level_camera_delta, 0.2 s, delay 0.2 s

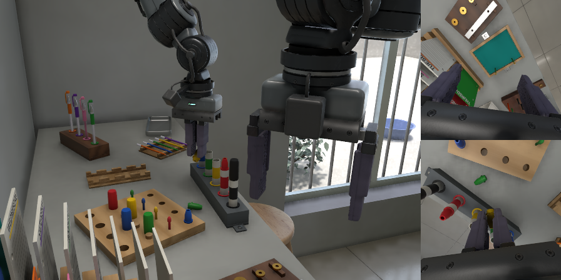R -28 324 827, -1 100 -3, -93 0 37, 13. L 102 203 390, 0 100 0, 90 0 -43, 94. Base. Camera 442, 0 34 94, 100 -1 0

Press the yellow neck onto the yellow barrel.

R512492500522525487487 L500500500 B500500500
